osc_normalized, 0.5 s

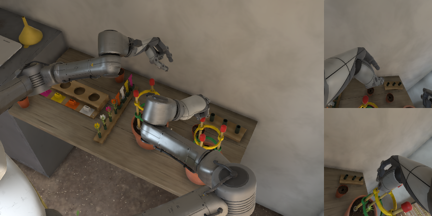R 699 -138 1052, 31 -13 -94, 89 -30 33, 0, tips 25 66 94, 24 61 109, 6 43 70, -11 39 64. L 741 54 1144, 27 -64 -72, -92 -39 0, 15, tips 15 -29 134, 17 -73 135, 7 -47 80, -11 -44 71. Base. Camera 92 -529 2041, 44 41 -80, 69 -73 0

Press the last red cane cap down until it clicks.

[-0.201, -0.321, 0.373, 0.036, -0.228, 0.007, 1.00, 0.000, 0.000, 0.000, 0.000, 0.000, 0.000, 0.000, 0.006, -0.016, 0.000, 0.011, -0.003, -0.016, 0.003, 0.011, 0.004, -0.002, -0.001, 0.71, 0.000, 0.000, 0.000, 0.000, 0.000, 0.000, 0.000, 0.000, 0.000, 0.000, 0.000, 0.000, 0.005, -0.001, -0.002]
